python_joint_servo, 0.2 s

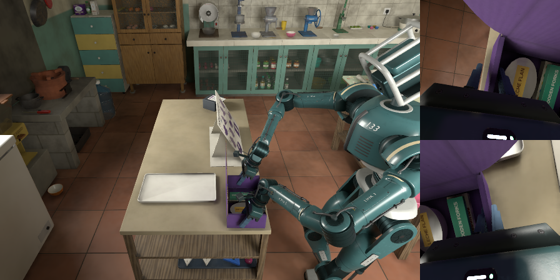R joints 80 28 -110 88 54 -57 77, 553 -124 44, 42 0 -91, 1 -100 1, 9. L joints 66 29 -90 88 46 -67 68, 553 119 46, 42 1 -91, 0 -100 -1, 34. Torso joints 424. Base. Camera 649 920 980, 3 -83 -55, -100 -3 -1
right.servo_j([1.397, 0.485, -1.928, 1.534, 0.948, -0.987, 1.338])
right.gripper.move(0.009)
left.servo_j([1.157, 0.511, -1.575, 1.531, 0.797, -1.169, 1.186])
left.gripper.move(0.034)
torso.move(0.424)
base.move(0.000, 0.000, 0.000)

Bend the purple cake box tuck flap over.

right.servo_j([1.397, 0.483, -1.929, 1.531, 0.949, -0.991, 1.338])
right.gripper.move(0.000)
left.servo_j([1.204, 0.554, -1.568, 1.649, 0.825, -1.243, 1.222])
left.gripper.move(0.044)
